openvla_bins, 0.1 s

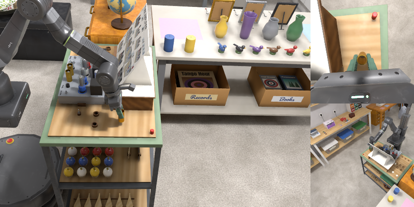R -154 44 1392, 19 71 68, 5 68 -73, 27. Base. Camera 1068, 7 -73 -68

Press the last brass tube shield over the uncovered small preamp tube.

126 114 118 128 128 128 33 128 128 128
